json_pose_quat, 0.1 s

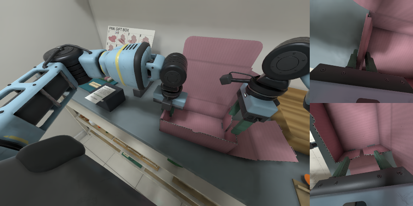R 529 -104 89, 1 1 -100, 100 8 1, 73. L 502 126 40, 13 6 -99, 8 -100 -5, 23. Base. Head 27 43. Camera 214 37 374, 65 34 -68, 46 -89 0
{"right": {"position": [0.529, -0.104, 0.089], "rotation": [0.002, 0.677, 0.736, 0.005], "gripper": 0.073}, "left": {"position": [0.502, 0.126, 0.040], "rotation": [0.027, -0.997, -0.041, -0.066], "gripper": 0.023}, "base": [0.000, 0.000, 0.000], "head": [0.479, 0.755]}

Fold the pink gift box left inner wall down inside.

{"right": {"position": [0.530, -0.105, 0.082], "rotation": [0.001, 0.676, 0.737, 0.002]}, "left": {"position": [0.502, 0.134, 0.036], "rotation": [-0.006, -0.997, -0.043, -0.067], "gripper": 0.015}}
